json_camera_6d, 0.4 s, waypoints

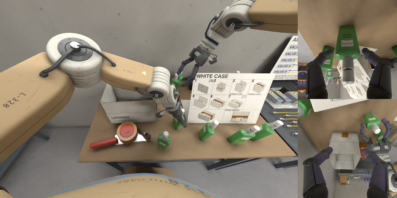R 159 -103 484, -41 62 67, 5 74 -67, 78, tips 0 -47 146, 0 47 147. L 165 98 530, 45 48 76, -30 -71 63, 77, tips 0 47 146, 0 -46 147. Base. Head 4 48. Camera 563, 0 -66 -75
{"right": {"position": [0.159, -0.103, 0.484], "rotation": [0.912, 0.238, 0.334, 0.050, 0.744, -0.666], "gripper": 0.078, "thumb": [0.000, -0.047, 0.146], "index": [0.000, 0.047, 0.147]}, "left": {"position": [0.165, 0.098, 0.530], "rotation": [-0.841, 0.511, 0.176, -0.302, -0.715, 0.631], "gripper": 0.077, "thumb": [0.000, 0.047, 0.146], "index": [0.000, -0.046, 0.147]}, "base": [0.000, 0.000, 0.000], "head": [0.070, 0.839]}

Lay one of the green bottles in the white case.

{"right": {"position": [0.159, -0.103, 0.484], "rotation": [0.912, 0.238, 0.335, 0.050, 0.744, -0.666], "gripper": 0.078, "thumb": [0.000, -0.047, 0.146], "index": [0.000, 0.047, 0.146]}, "left": {"position": [0.166, 0.098, 0.531], "rotation": [-0.841, 0.512, 0.177, -0.302, -0.715, 0.631], "gripper": 0.068, "thumb": [0.000, 0.042, 0.146], "index": [0.000, -0.041, 0.147]}, "base": [0.000, 0.000, 0.000], "head": [0.071, 0.839]}
